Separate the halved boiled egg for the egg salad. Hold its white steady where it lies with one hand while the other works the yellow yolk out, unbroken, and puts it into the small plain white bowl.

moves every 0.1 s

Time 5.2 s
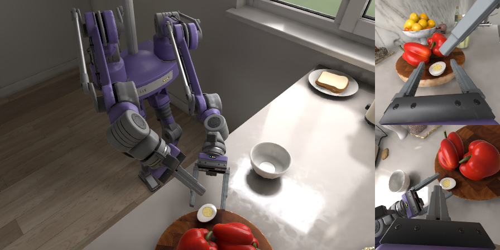C543 R513644343566574486436544437000e438585450 L515654336483518403402500517068e500615495

R500515500 L498516488500505500497
R499514500 L498513493
R499509501 L499508496500501500497
hold
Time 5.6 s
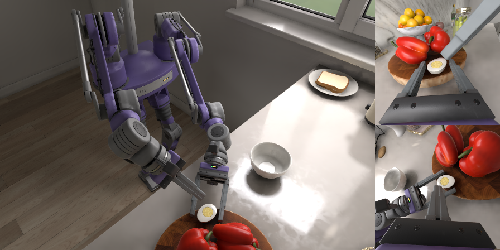C543 R512649343566574486436545437000e438586449 L515659333479518404402500521062e501629492

L500500500500500500497
R500500500
L499500500500500500497
hold
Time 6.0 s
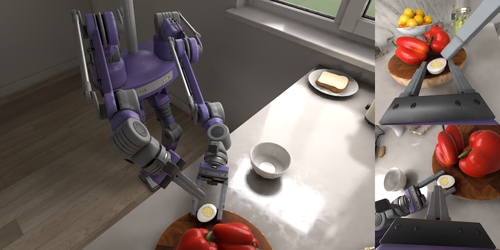C543 R512649343566574486436544437000e438586449 L515659333479518404402500521056e501629492

L500500500500500500497
hold
L500500500500500500497
L500500500
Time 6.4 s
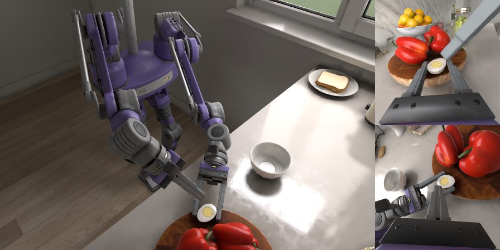C543 R512649343566574486436544437000e438586449 L515659333479518404402500521050e501629492

L500500500500500500497
hold
L500500500500500500497
hold
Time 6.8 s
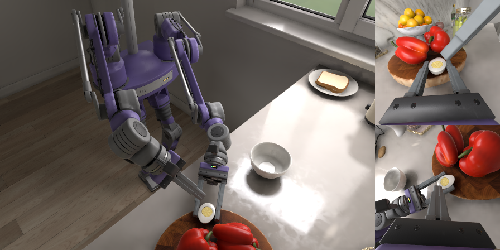C543 R512649343566574486436544437000e438586449 L515659334479518404402500521044e501629492

L500500500500500500497
hold
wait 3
R504505493
R507511487
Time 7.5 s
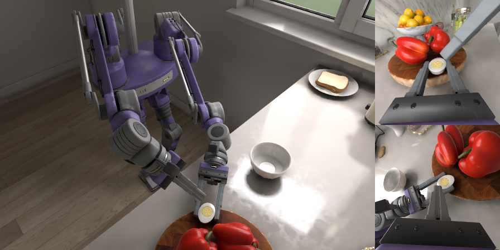C543 R513650342566574486436544437000e439587448 L515659334479518404402500521042e501628492

R507513486
R505511490500501500500
R503508495
R502505499500500500500
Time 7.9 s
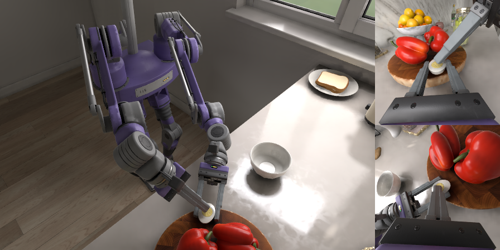C543 R515655338565574486436544438000e440594444 L515659333479518404402500521042e501628492

R501503500
R501503500
R501504500
R502504500 L500500500500500500497
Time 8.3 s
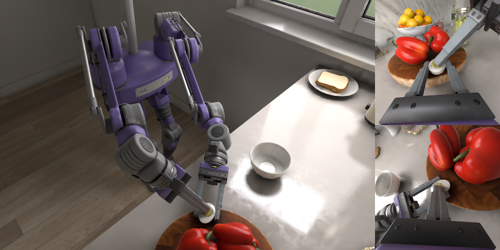C543 R516656338565574486436545437000e440595444 L515659334479518404402500521042e501628492

L500500500500500500496
L500500500500500500508
hold
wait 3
R499493500
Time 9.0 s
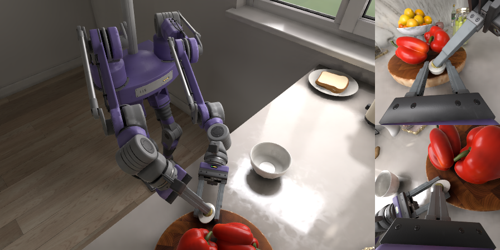C543 R516657338566574486436545437000e441595444 L515659334479518404402500521042e501628492

R498488500500500500510
R499489500498497501508
R500493500495493502514
R501497499492490503500
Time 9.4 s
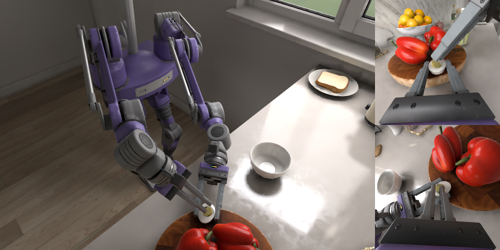C543 R516652338565575486439541433006e440595444 L515659334479518404402500521042e501628492

R502498499490488503518
R502499499490487503500
R502500499489487504506
R502500499489487504500
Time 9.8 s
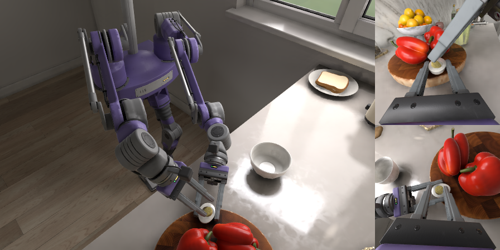C543 R516652337563576487451527417030e441596443 L515659334479518404402500521042e501628492

R502500500490487504500
R502500499490487504500
R502500499489487503500
R502502499490488503500
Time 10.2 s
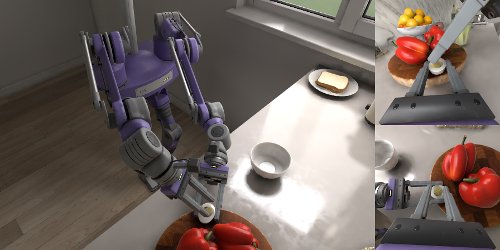C543 R517652337562578487468510406030e442598443 L515659333479518404402500521042e501628492

R502503499492490503500
R503505499494493502500
R503507499497496501500
hold
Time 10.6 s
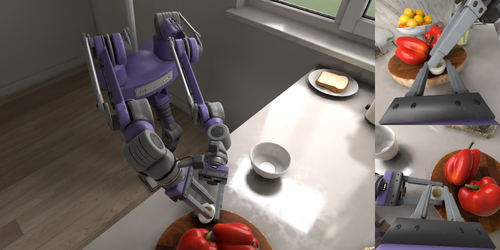C543 R518654337560579487479500402030e443600442 L515659334479518404402500521042e501628492

R500502500
R500500500500500500500
R500500500
hold
R500501500499504498500
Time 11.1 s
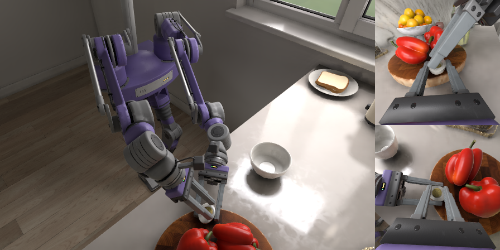C543 R518655337561578487478500402030e443600442 L515659333479518404402500521042e501628492

R499501499498507496500
R499501500498508494500
R498501500499508495500
R499502500499505497500
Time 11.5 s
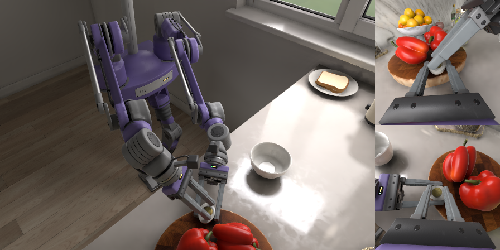C543 R518655337564573477467500406030e442592446 L515659334479518404402500521042e501629492

R500502500
hold
R500501499
hold
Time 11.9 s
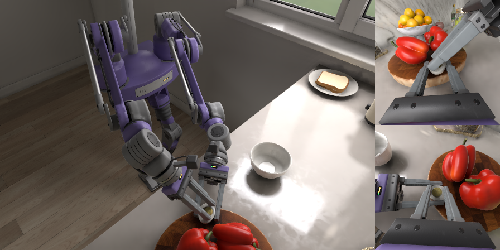C543 R518656336564573477467499406030e441591447 L515659334479518404402500521042e501628492

hold
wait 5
R500500500500500500496
hold
hold
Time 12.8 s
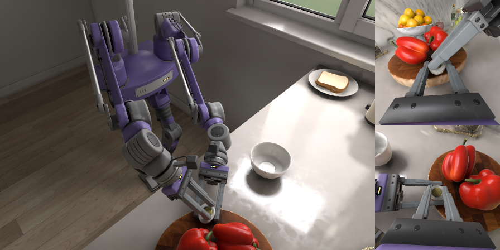C543 R518656336564573477467499406026e441591447 L515659334479518404402500521042e501628492

hold
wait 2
R500496500
R500493500
R499490500
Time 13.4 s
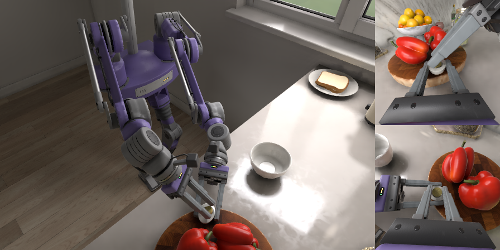C543 R518654336564573477467499406026e441591447 L515659334479518404402500521042e501628492

R499489500
R498487500
R498486501500501500500
R499490501
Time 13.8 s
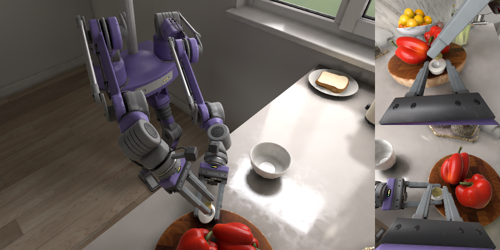C543 R517648337564573476466499406026e441589448 L515659334479518404402500521042e501628492

hold
hold
hold
R504489503501500500500
R508477507501499501500
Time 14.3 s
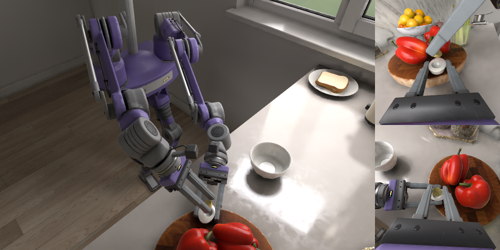C543 R518646337564573477466500406026e441589448 L515659333479518404402500521042e501628492

R510471510501499502500
R511469510501500502500
R514470512500500502500
R517473515500500503500
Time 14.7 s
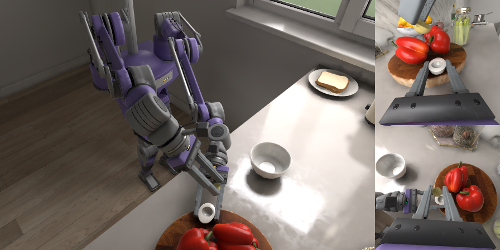C543 R523633342562575478467500406026e443586451 L515659333479518404402500521042e501629492

R521479519501500504500
R526485523502500504500
R530492526501499503500
R532498528501499504500
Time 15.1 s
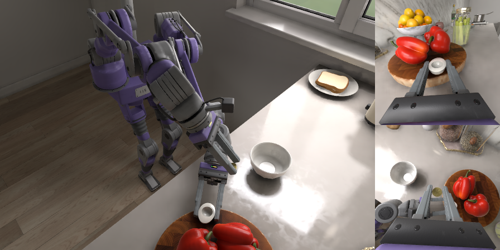C543 R534626351558579480467500405026e448585454 L515659333479518404402500521042e501628492

R532503528502500505500
R531506528502500504500
R530509528501500504500
R528513527501499505500
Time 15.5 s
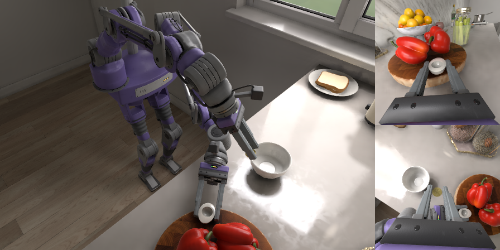C543 R548628363552583482467500405026e454585459 L515659333479518404402500521042e501628492

R527519525502499505500
R526523523502500505500
R524524523502500505500
R523524523502500505500
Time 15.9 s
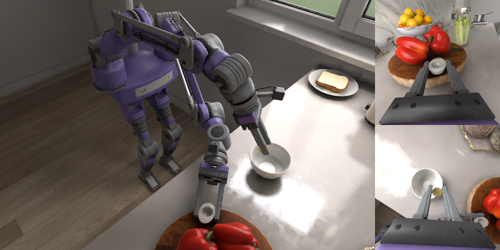C543 R559637374546588484468500405026e461589461 L515659333479518404402500521042e501628492

R519521519501500504500
R515516514501499503500
R508509508
hold
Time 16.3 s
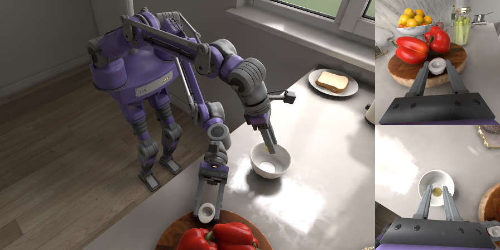C543 R566645380542590486469500405026e466592462 L515659334479518404402500521042e501628492

hold
hold
R500500500
R501505500
R502515499
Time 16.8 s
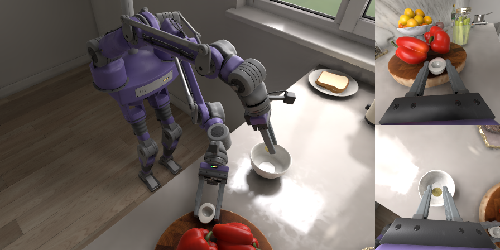C543 R566645380542590486469500405026e466592462 L515659334479518404402500521042e501628492

R503524499
R504528499
R504527499
R503524499
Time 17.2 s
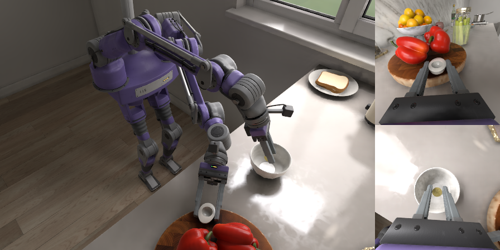C543 R567657380542590486469500405026e467595461 L515659334479518404402500521042e501628492

R502519499
R501513499
R501508500
R501506500
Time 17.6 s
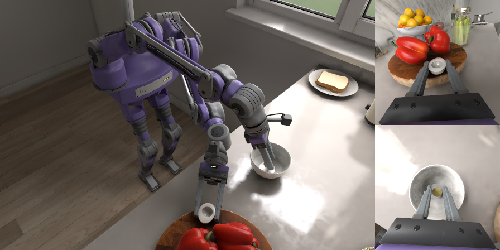C543 R568663380542590486469500405026e468596461 L515659334479518404402500521042e501628492

R501505500
R500503500
R500501500500500500512
hold
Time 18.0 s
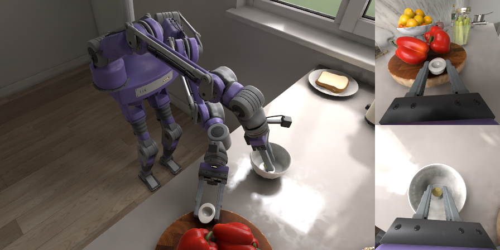C543 R568664380542590486469500405026e468597461 L515659334479518404402500521042e501628492

hold
hold
hold
hold
R498487501 L500500500500500500522
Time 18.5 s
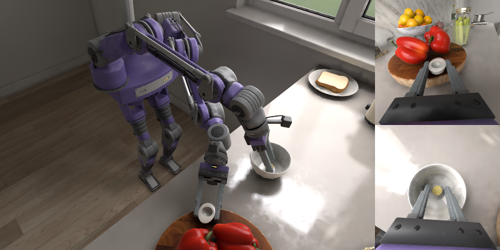C543 R568664379542590486469500405038e468597460 L515659334479518404402500521042e501628492

R496474501
R495468502
R496465503499500499500
R501460506499499496500
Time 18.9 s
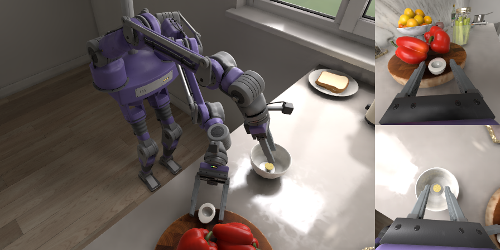C543 R567651380542590486469500405038e466592462 L515659333479518404402500521064e501629492

R505456509498498493500 L500499501
R508455510497498492500 L502497509
R509456511498498491500 L504494519
R508464510498498493500 L505492526
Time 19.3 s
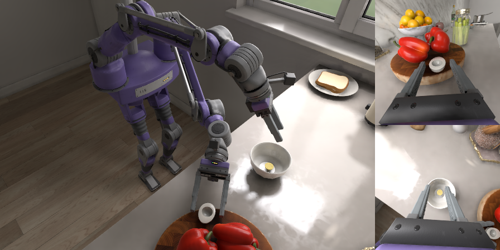C543 R570632385552584485472500404038e462584467 L515658337479518404402500521064e502620494

R506475507498498495500 L506491528
R504487503 L507491531501500500500
L507491534503500500500
R500500500500500499500 L507491536504500499500
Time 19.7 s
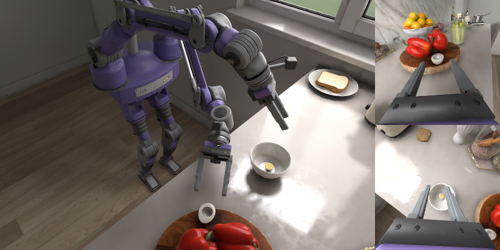C543 R571625386556581484473500404038e461582468 L518654351480520404402500521064e503601501

L508492536504500499500
L507494531
L504495522502501500500
L502498511
